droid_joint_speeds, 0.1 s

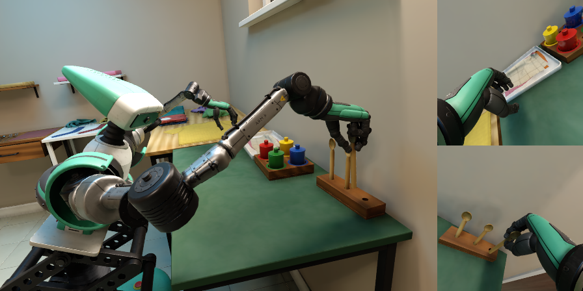R joints 133 49 -78 72 72 -66 24, 778 -309 959, 28 1 -96, 96 1 28, 2, tips 15 38 124, 23 56 125, 5 55 125, -10 42 56, -22 42 51. L joints 125 78 -68 120 76 -78 40, 587 284 902, 18 -1 -98, -98 5 -18, 41, tips 14 -19 124, 21 -75 125, 4 -75 126, -13 -75 122, -28 -77 109. Torso joints 34. Base. Camera 397 -838 1189, 12 94 -31, 98 -16 -11

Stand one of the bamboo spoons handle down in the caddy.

[0.09, 0.00, 0.05, 0.42, -0.08, -0.30, 0.41, 1.00, 0.000, 0.000, 0.000, 0.000, 0.000, 0.000, 0.000, 0.000, 0.000, 0.000, 0.000, 0.000, 0.000, 0.000, 0.000, 0.00, 0.00, 0.00, 0.00, 0.00, 0.00, 0.00, 0.57, 0.000, 0.000, 0.000, 0.000, 0.000, 0.000, 0.000, 0.000, 0.000, 0.000, 0.000, 0.000, 0.000, 0.000, 0.000, 0.000, 0.000, 0.000, 0.00]
